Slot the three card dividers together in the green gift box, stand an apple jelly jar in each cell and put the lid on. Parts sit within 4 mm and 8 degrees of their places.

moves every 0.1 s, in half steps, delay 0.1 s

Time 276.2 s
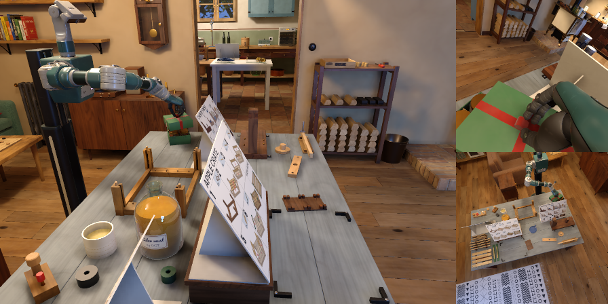C524 R429621664500597522593492536011t515532624i523559625m506558625r490542556l478542551e383554565

R509516529500518497500
R504520518500508497500
R501518506
hold
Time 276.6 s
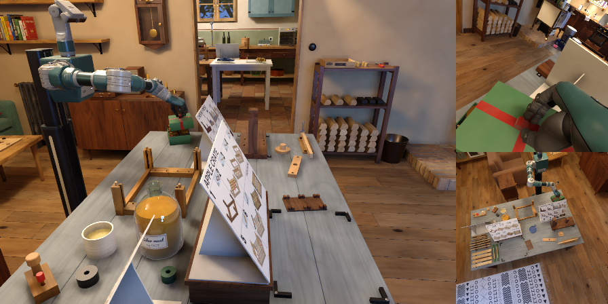C524 R431624669504597522596491525011t515532624i523559625m506558625r490542556l478542551e386559573

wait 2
R498500503
hold
Rt500516495r500501499
R498500503
hold
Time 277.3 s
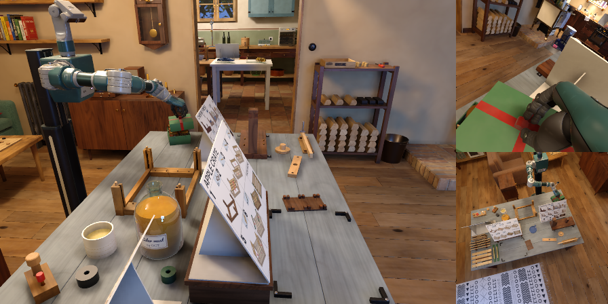C524 R431625669504597522596491525011t515532624i523559625m506558625r490542556l478542551e386559573

hold
hold
R485498514
R473500527498498499500
R465500539500498497500
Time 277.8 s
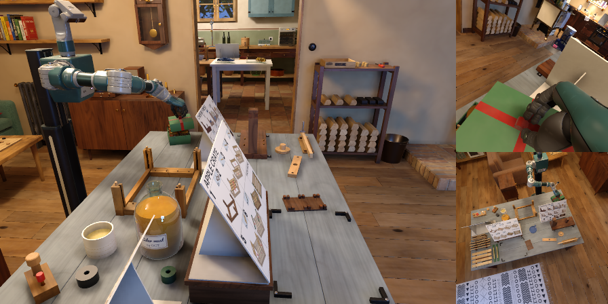C524 R431625670504597522596491525011t515532624i523558625m506558625r490543556l478542551e386560574

R465502539500498497500
R473506530
R482512519
R491518509498500499500
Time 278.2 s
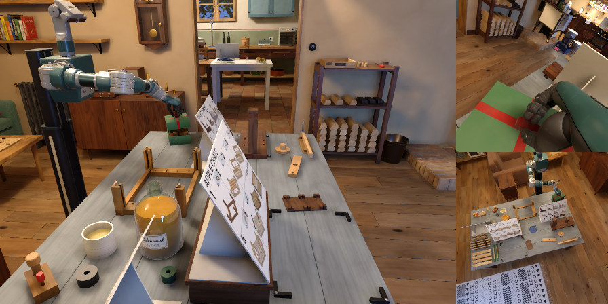C524 R424625677505597522596489527011t515532624i523558625m506558625r490543556l478542551e387562579

R495520504e501506508
R496514502
hold
hold
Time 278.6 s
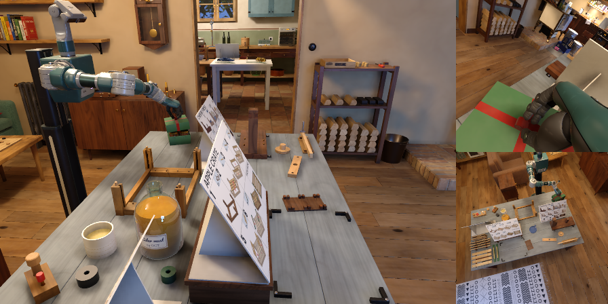C524 R423629678505598521596489527011t515532624i523558625m506558625r490543556l478542551e387563580

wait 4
R500498500
hold
hold
hold
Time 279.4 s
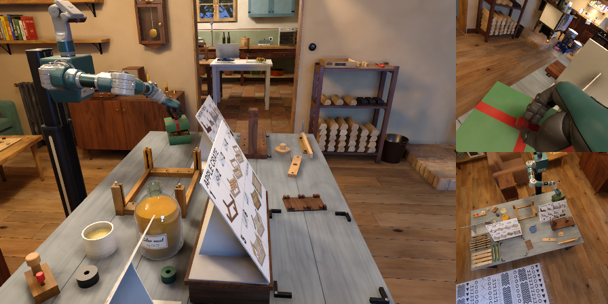C524 R423629678505598521596489527011t515532624i523558625m506558625r490543556l478542551e387563580

R497502500
R497506500
R496510502
R498512503
R498512503
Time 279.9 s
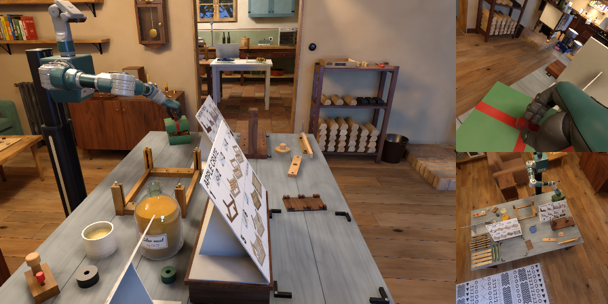C524 R423630678505598521596489527011t515532624i523558625m506558625r490543556l478542551e387564580

R500512500
R503510500
R505508496
R505506496
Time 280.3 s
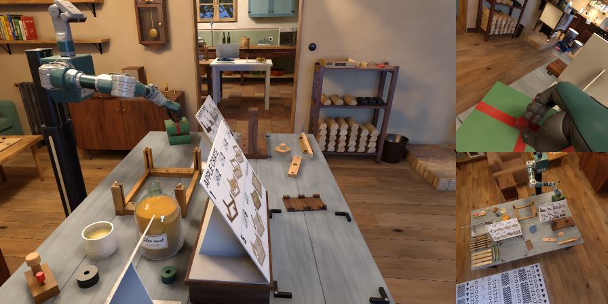C524 R424633677505598521596489527011t515532624i523558625m506558625r490543556l478542551e387566580

R505506496502500501500
R504508498502500504500
R503508500502500504500
R503508500502500504500
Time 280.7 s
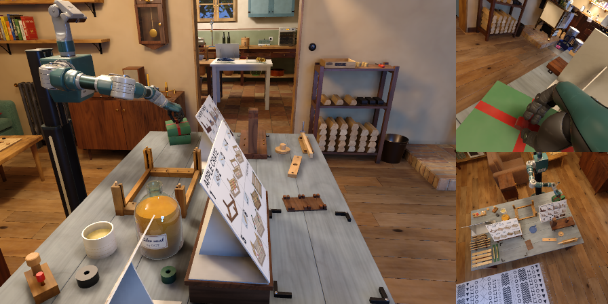C524 R425634677503597522596491526011t515532624i523558625m506558625r490543556l478542551e387567579

R503508500504500505500
R503508500503500507500
R502508501503500507500
R502510501501500506500
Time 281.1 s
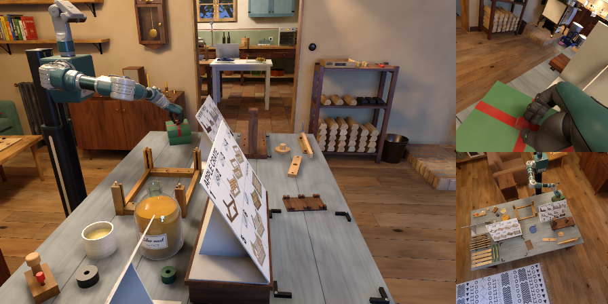C524 R426636676500597524596494526011t515532624i523558625m506558625r490543556l478542551e386568579

R500510500502500504500
R499510502502500504500
R497512500502500504500
R499512502
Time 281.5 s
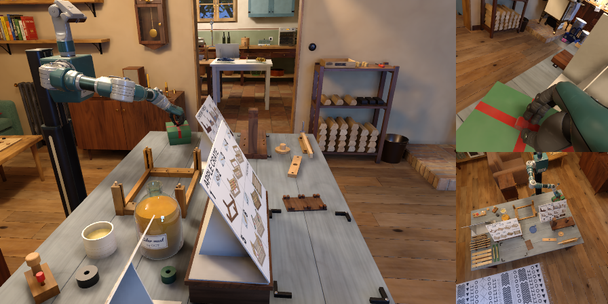C524 R426638676496597526596497526011t515532624i523558625m506558625r490543556l478542551e386569579

R500510500e500502503
R499506502e500500503
Re500498503
hold
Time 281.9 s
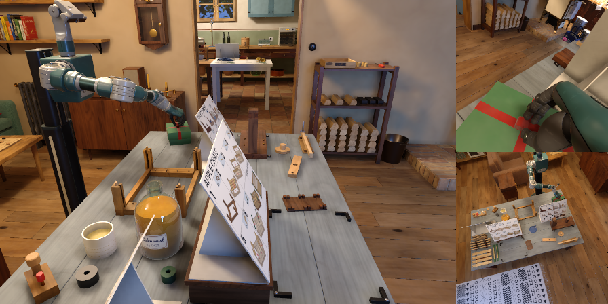C524 R426640676496597526596497526011t515532624i523558625m506558625r490543556l478542551e386570579

hold
Rt501512496i499494498m500493497
Rt500504499i500498499m500498499
Rt500499500i500501500m500501500
Rt500499500i500501500
Rt500498500i500502500m500502500
Rt500498500i500502500m500502500
Rt500495500i500507500m500507500r500499501l500499501
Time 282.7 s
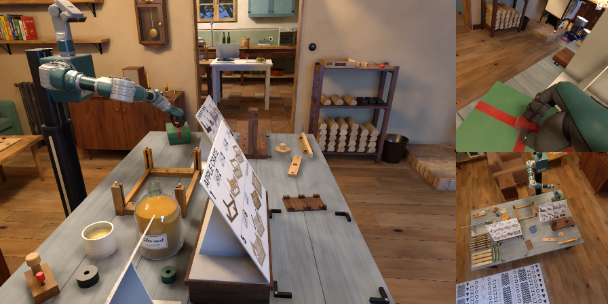C524 R426640676496597526596497526015t515530624i523560625m506560625r490543556l478542551e386570579

Rt500490500i500512500m500512500r500499502l500499504
Rt500489500i500513500m500514500r500498506l500499503
Rr500499504l501499506
Rl501499504
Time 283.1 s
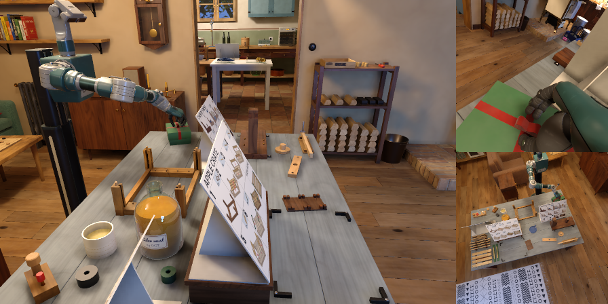C524 R426640676496597526596497526036t515521624i523572625m506572625r490541559l478540554e386570579

Rr500498503l501499504
R499496502r500498503
R499480502r500499503
R497458500
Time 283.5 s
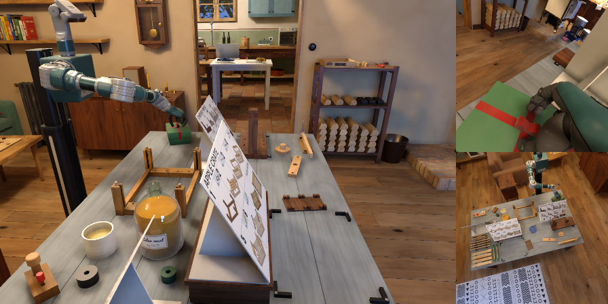C524 R426640676496597526596497526044t515517624i523576625m506576625r490539563l479539559e386570579

R496434499r500501501
R489422495r500501501e502448487
R472416485r500501501e497442473
R453422473e492450460
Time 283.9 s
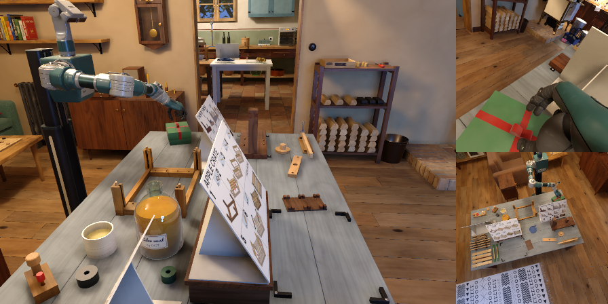C524 R425628676496596526596497526044t515517624i523576625m506577625r490540565l479539559e386562577

R444436468m501500500
R444456468
R454472475
R467480484
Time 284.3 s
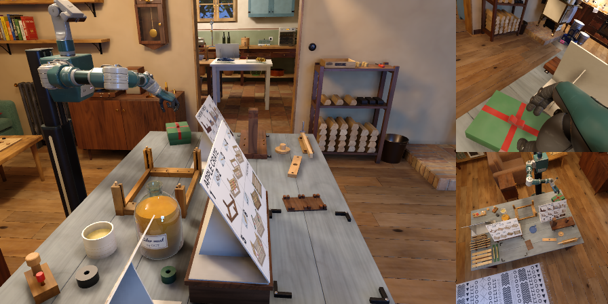C524 R415615669496597526596497526044t515517624i523576625m506577625r490540566l479539559e384554568

R482490494
hold
hold
hold
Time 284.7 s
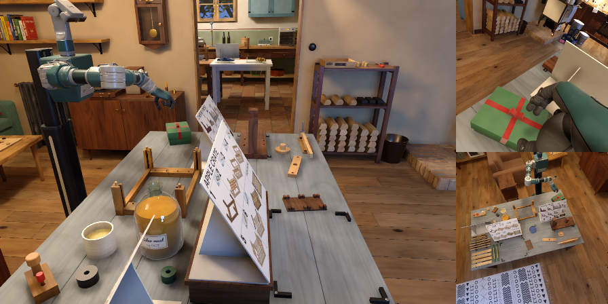C524 R411613667496597526596497526044t515517624i523576625m507577625r490540566l479539559e383553565

hold
hold
hold
hold
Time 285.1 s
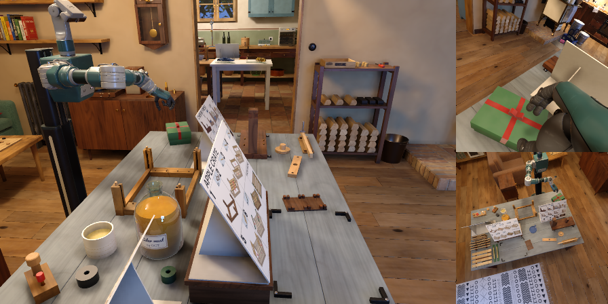C524 R411613667496597526596497526044t515517624i523576625m507577625r490540566l479539559e383553565

hold
hold
hold
hold
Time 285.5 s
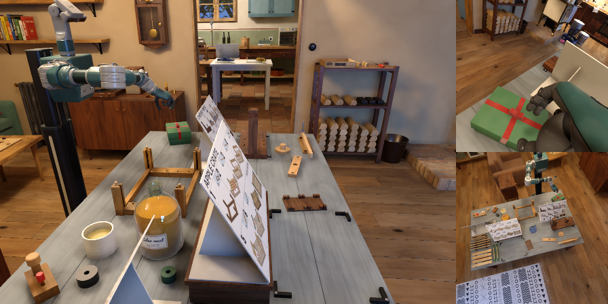C524 R411613667496597526596497526044t515517624i523576625m507577625r490540566l479539559e383553565

done
